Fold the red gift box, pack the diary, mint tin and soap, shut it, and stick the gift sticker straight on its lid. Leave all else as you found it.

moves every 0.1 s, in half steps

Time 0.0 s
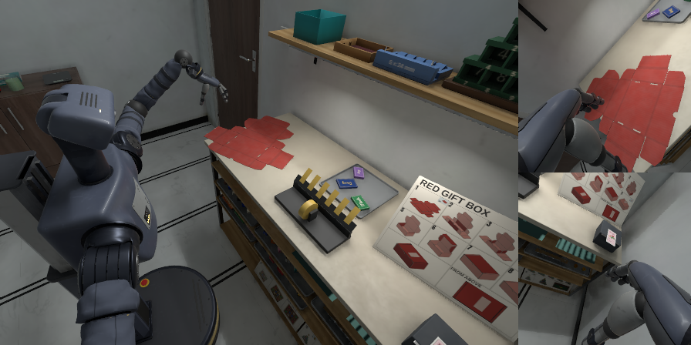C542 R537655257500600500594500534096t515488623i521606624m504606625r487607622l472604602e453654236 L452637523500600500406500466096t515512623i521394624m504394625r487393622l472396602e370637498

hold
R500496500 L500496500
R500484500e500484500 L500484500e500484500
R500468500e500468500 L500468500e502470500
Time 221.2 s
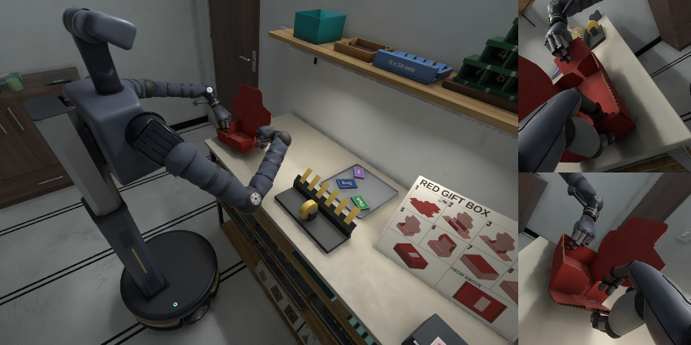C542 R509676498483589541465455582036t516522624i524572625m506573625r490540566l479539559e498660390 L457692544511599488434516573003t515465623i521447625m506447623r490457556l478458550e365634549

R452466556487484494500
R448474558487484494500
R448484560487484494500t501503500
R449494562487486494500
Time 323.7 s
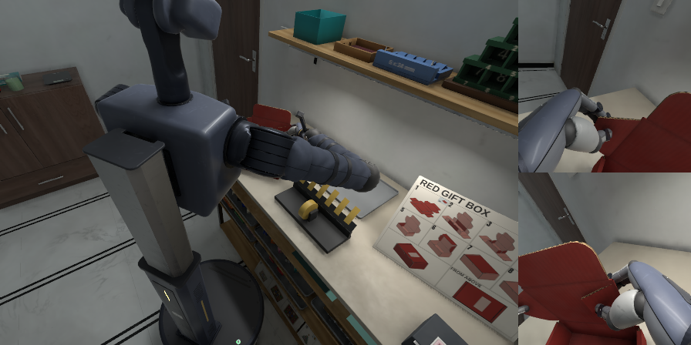C542 R535662499426553541548500588002t514536623i524553624m506554624r489543556l478542551e582623383 L488662515580554527532500405000t513458623i524448625m506446626r490457556l478458550e394664437

Rt501530486m498485491 L519498467498460502500e570524455
L524498470498462500500t506470484i496512494e563514473
L526498472498466500500e558508485
L529500476498468500500e556502496
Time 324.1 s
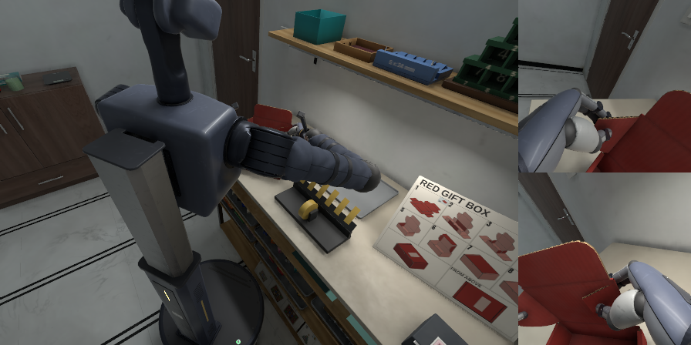C542 R536662499426553541549500587002t513537623i523554625m506554624r489543556l478542551e583623382 L490662510569556547556500417000t513458623i524447625m506446626r490457556l478458550e406668430

L531500477498468500500e557498506
L534498481498470500500t507471485i496514494e559494514
Rt503529487m498484490 L534498485498472502500e558490520
L533498489498474502500t506470484i497516493e552486525
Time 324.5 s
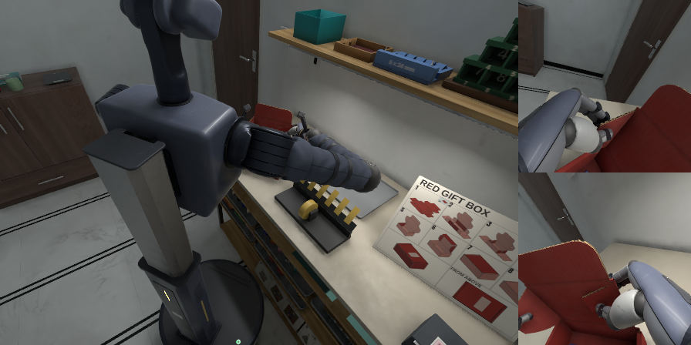C542 R536662499426553541549500587002t513537623i523554625m507554624r489543556l478542551e582623382 L494661508557556560572500431000t514459623i522446625m506448625r490457556l478458550e417667432

R490504501 L529500492498478500500e545484528
Rm497485491 L525500494498486500500e534486525
hold
L513498494t504467483i494514493m498520487
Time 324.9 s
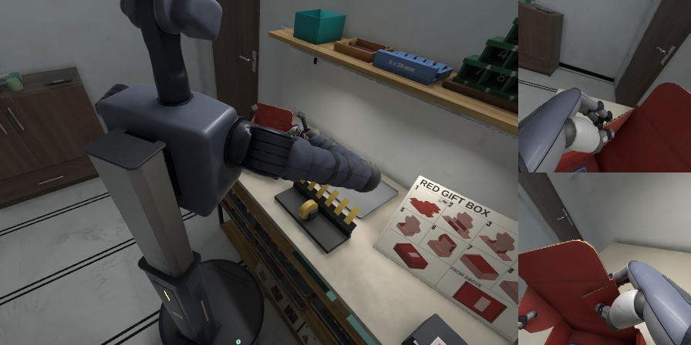C542 R536662499426553541549500587002t514536623i523554625m509553623r489543556l478542551e583623382 L496662507548557567581500441000t516460624i526446625m506448625r490457556l478458550e423664436

Rm496486492 L511498494
hold
Li498516493
hold
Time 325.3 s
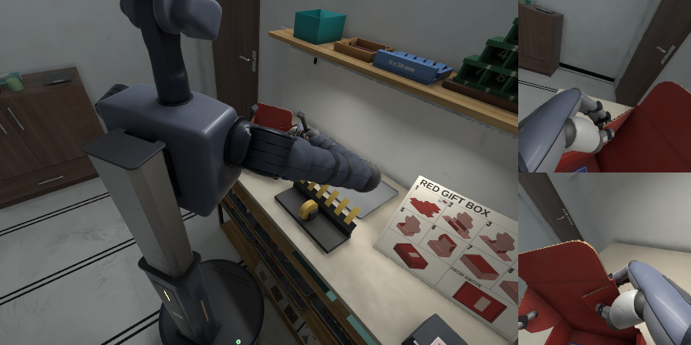C542 R536662499426553541549500587002t514536623i523554625m509553623r489543556l478542551e583623382 L497662507548557567581500441000t516460624i525446625m507448625r490457556l478458550e424664436

L508498497502508498500t501481492i498509496m499512493
L497498496505514493500t499498499i495501499m499501499
R486504502t504529486 L488500498507520493500t498501500i496498500m499498500
L478500499503526495500t498502500i499498500m498498500e427502515
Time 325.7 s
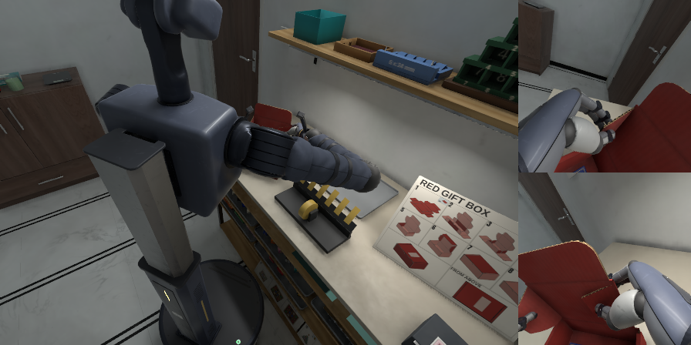C542 R535662499426553541549500587002t514536623i523554625m509553623r489543556l478542551e582623382 L495662507554553565577500436001t516462624i523444625m507447625r490457556l478458550e418665436

L464498505500536498500t500503500i500497500m500496500e397492531
L445498510500552500500t500507500i500493500m500491500r500501502l500501501e354478538
L433500522500562502500t499514500i499484500m500484499r500502504l500501503e329456544
L433500538498566502500t499521500i500480500m499479499r500504505l501502506e332428555
